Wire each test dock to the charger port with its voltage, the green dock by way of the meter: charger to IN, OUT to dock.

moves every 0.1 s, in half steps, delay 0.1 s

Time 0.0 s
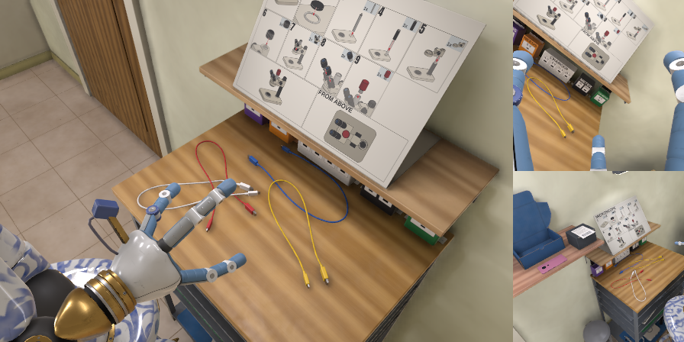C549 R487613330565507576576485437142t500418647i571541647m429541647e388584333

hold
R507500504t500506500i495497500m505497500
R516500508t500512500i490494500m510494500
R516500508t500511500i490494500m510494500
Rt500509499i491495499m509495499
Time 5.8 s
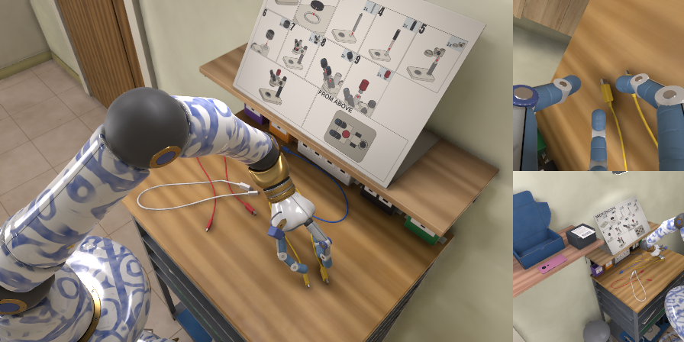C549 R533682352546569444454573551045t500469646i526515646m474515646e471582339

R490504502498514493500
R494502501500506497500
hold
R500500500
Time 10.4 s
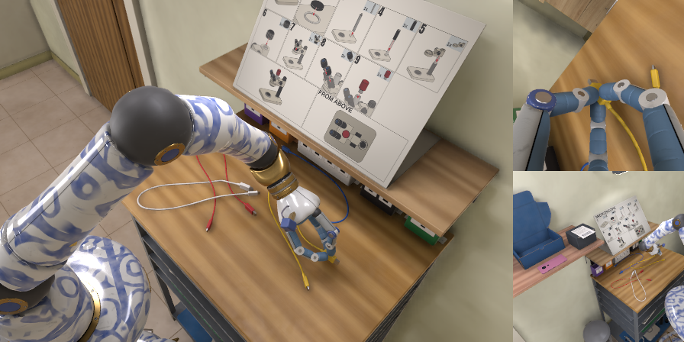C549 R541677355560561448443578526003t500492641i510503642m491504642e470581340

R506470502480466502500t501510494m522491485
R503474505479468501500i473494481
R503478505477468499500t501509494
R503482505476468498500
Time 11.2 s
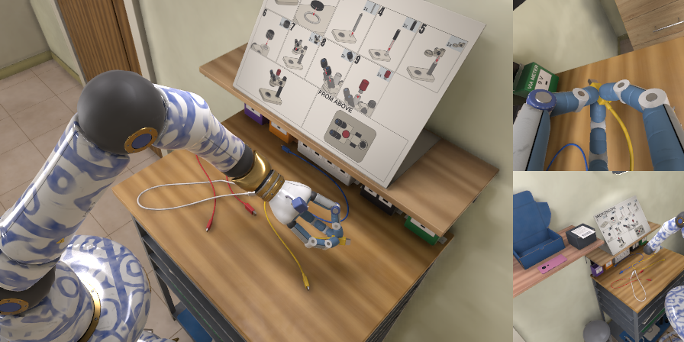C549 R543667357582544463445578471004t500492642i510504643m491504642e464575340

R503490505474472494500t501509494i472494480
R502494507474472494500
R502496507474472491500t501509495m522491484
R503498505474474491500t501508495
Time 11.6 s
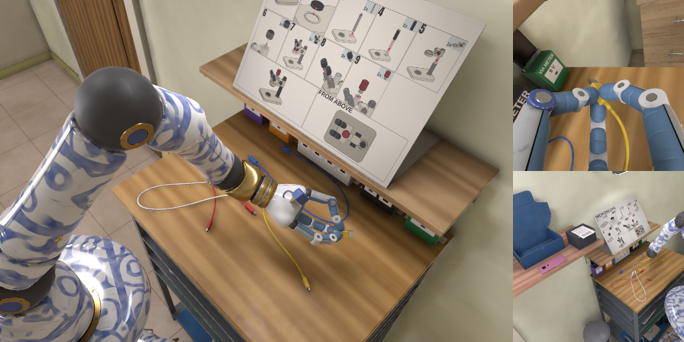C549 R544666359590534474457572445003t500492641i510504643m491504642e464575341

R505498507471474491500t501508495
R504500508471474491500t501508495
R504502508472474490500t501508495
R505504509470476489500t501508495m523492484
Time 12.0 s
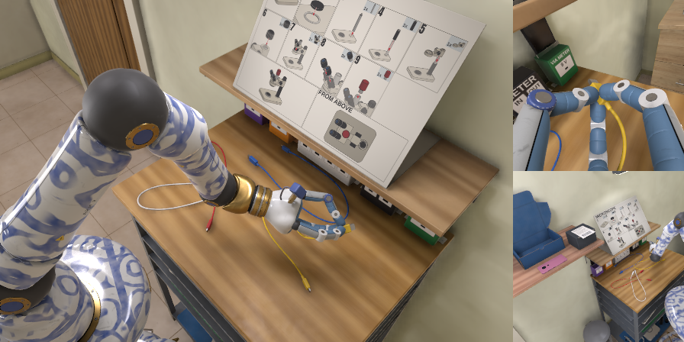C549 R545665361596523485474560425004t500492642i510504643m491504642e465577342

R507506511469478490500t501508495
R507506514469478490500t501508495i471494479
R508510512469478490500t501508495
R510512516468480492500t501508496
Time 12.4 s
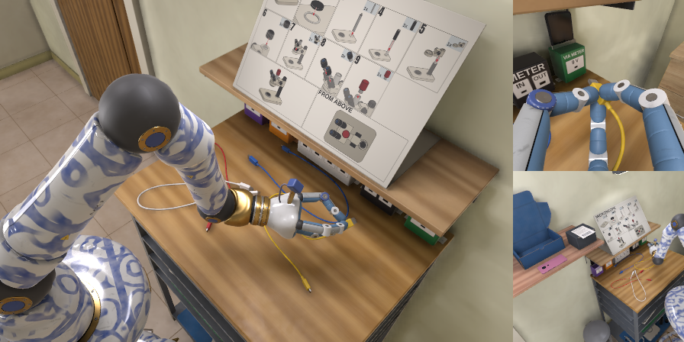C549 R546667364599514497491542410004t500492641i510504643m491504642e469581345

R512516520467480493500t501507496
R515518523467482493500t500514492i476488483m522488484
R520524527465484495500
R528530536463484498500
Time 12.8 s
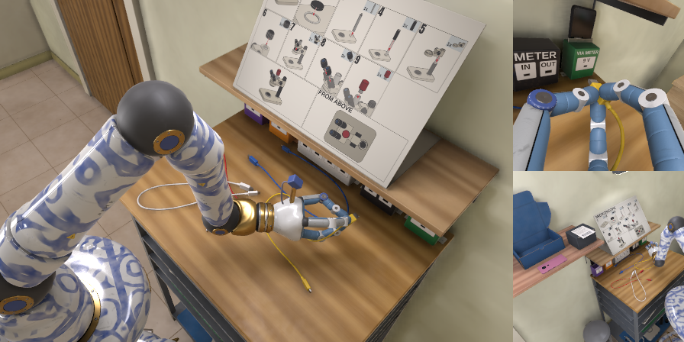C549 R550671369599510507505518402003t500492642i511503643m492504642e472587349

R537534543463486501500t500514491i475489482m522488484
R549542554466488503500t500515491
R560546560471490507500m522488484
R562542554481494508500
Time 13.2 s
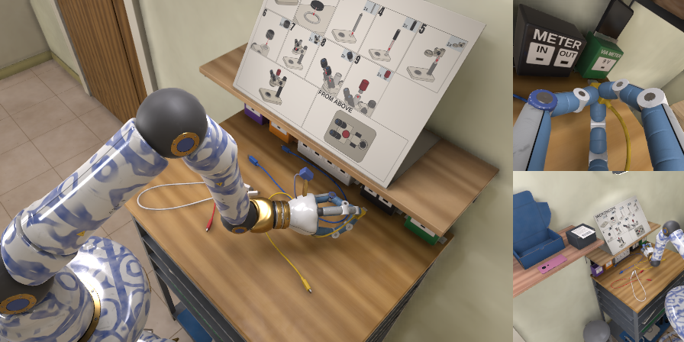C549 R560679380598514512513493401003t500492642i511502643m492504642e475595355

R554532542488496505500
R538522526
R525514513
R512506505
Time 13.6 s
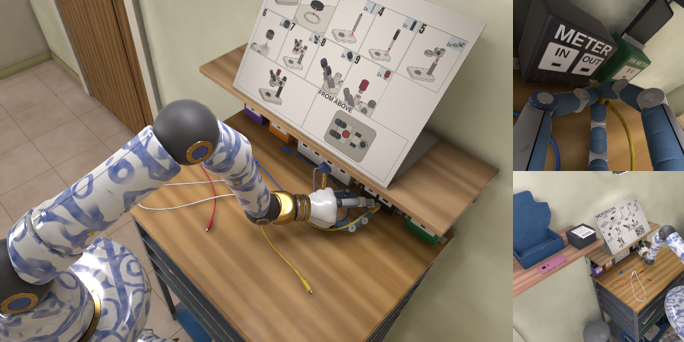C549 R569685387598517513515488402003t500492642i511502643m492504642e478602358

hold
hold
hold
R505498507503498503500
R507496514506498505500
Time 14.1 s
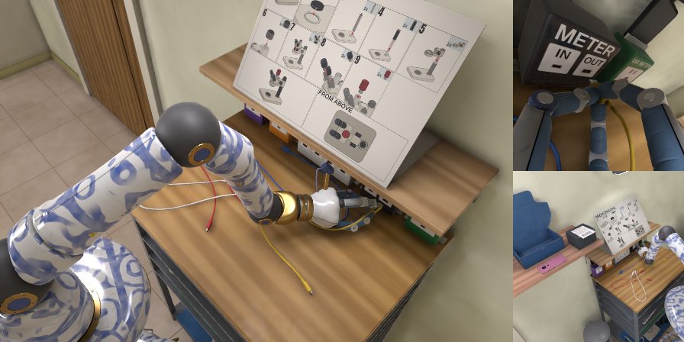C549 R569685387598517513516488402003t500492642i511502643m492504642e478602358

R509496515505498504500
R508498512
R508500506
R504502501
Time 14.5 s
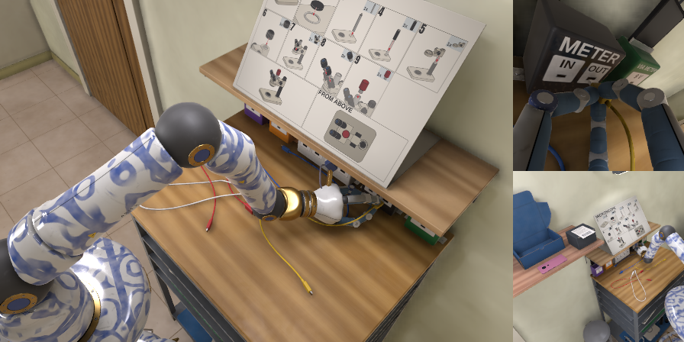C549 R571684390597519515517491402003t500492642i511502643m492504642e478602358

R504502498
R506502499
R504502501500498500500
R503502503
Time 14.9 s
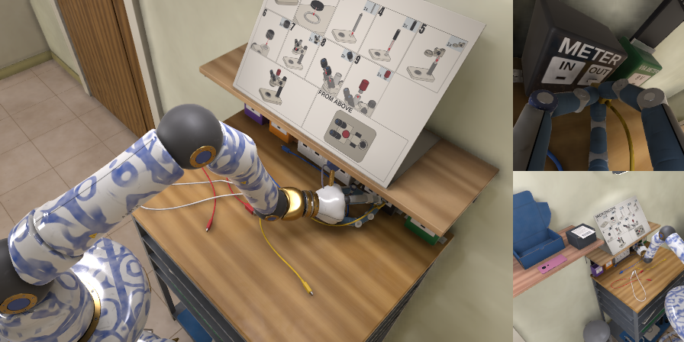C549 R572685390597519515517491402003t500492642i511502643m492505642e479603358

R505500504500496500500
R505500504
hold
R503502503
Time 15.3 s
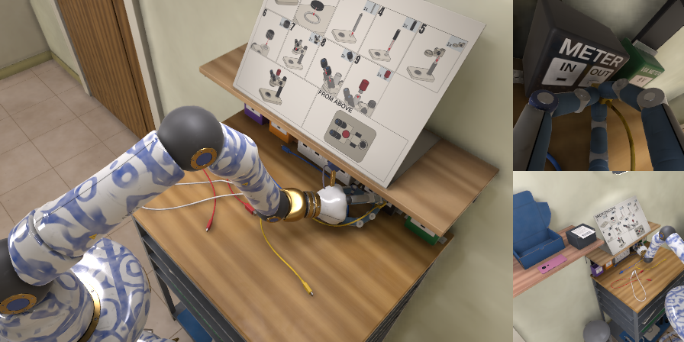C549 R573685390597519517519491402002t500493642i511502643m493505642e479603357

hold
hold
R505502504502498501500
R508504506502496501500
